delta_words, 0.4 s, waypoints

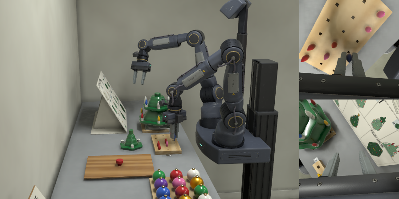R -67 460 2142, -17 91 -37, -91 0 42, 42. L 117 618 1662, 0 100 0, 81 0 59, 12. Base. Camera 1524, 0 26 97, 100 0 0

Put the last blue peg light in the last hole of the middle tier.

R right 0 tipaway 0 L left 5 up 86 away 120 ccw 15 close 4 B500500500
